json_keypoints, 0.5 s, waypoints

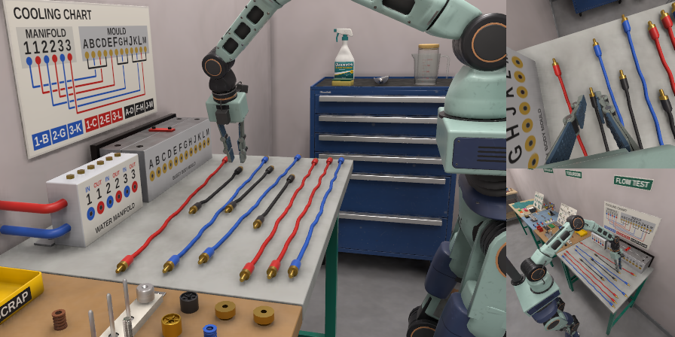R 617 -189 56, -1 -35 -94, -100 1 1, 23. Base. Camera 185 1081 398, 28 -92 -28, -96 -28 -3
{"arm": {"points": [618.5, -146.7, 168.3, 638.8, -188.9, 55.7, 595.4, -188.4, 56.0]}, "base": [0.0, 0.0, 0.000]}

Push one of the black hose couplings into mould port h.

{"arm": {"points": [616.8, -137.8, 136.4, 636.7, -180.2, 23.8, 593.3, -179.3, 24.1]}, "base": [-0.3, 0.0, 0.000]}
